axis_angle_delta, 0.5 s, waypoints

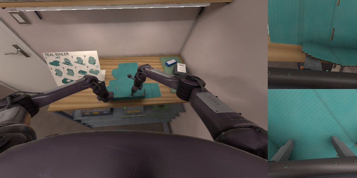R 553 12 16, 9 17 -98, 89 -46 0, 95. L 438 216 31, 10 -8 -99, 12 -99 9, 0. Base. Head 3 58. Camera 119 4 732, 53 2 -85, 4 -100 0

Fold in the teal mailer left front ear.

right position: -0.1 -0.1 -1.4; rotation: -0.26 0.49 -0.83 1.1
left position: 6.1 -2.7 -0.1; rotation: -0.99 -0.15 0.02 3.6
base: 0.0 0.0 0.0
